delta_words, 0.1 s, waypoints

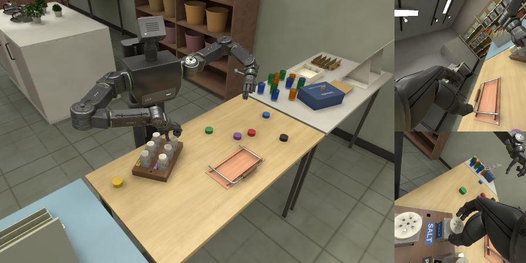R -104 864 1061, 0 100 0, 75 0 66, 40, tips 12 12 105, 20 65 105, 5 64 105, -8 35 51, -18 34 46. L 259 718 1214, -9 86 -49, 15 50 85, 49, tips 13 -8 105, 20 -70 105, 5 -70 105, -8 -34 55, -17 -32 50. Base. Camera 970, 1 61 79, 100 -2 0

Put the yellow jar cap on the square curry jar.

R right 0 tipaway 0 open 8t500496500i500504500m500505500r500499502l501499502 L right 0 close 1t500501500i500501500m500499500l500500500 B500500500
